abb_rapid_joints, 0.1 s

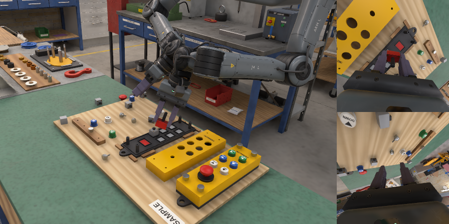R joints 38 28 -83 101 7 -92 125, 478 -113 119, 59 -32 -74, 72 63 30, 40. L joints 18 9 -21 89 -66 -75 -49, 512 99 109, 32 -9 -94, 63 -72 28, 35. Torso joints 600. Base. Camera 986 750 565, -53 -71 -47, -81 58 5
T_ROB_R: MoveAbsJ [37.7,28.2,-83.3,101.4,6.7,-92.1,125.3], vmax, fine, tool0;
T_ROB_R: g_MoveTo 39.8;
T_ROB_L: MoveAbsJ [18.3,9.5,-21.1,89.5,-66.2,-75.0,-49.3], vmax, fine, tool0;
T_ROB_L: g_MoveTo 34.8;
Set_torso [600.2];
Set_base [0.0,0.0,0.0];

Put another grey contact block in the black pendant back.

T_ROB_R: MoveAbsJ [40.1,22.8,-87.5,96.2,1.6,-100.2,119.4], vmax, fine, tool0;
T_ROB_L: MoveAbsJ [26.7,2.3,-17.3,72.8,-73.8,-79.3,-63.0], vmax, fine, tool0;
T_ROB_L: g_MoveTo 24.8;
Set_base [0.0,0.1,0.0];
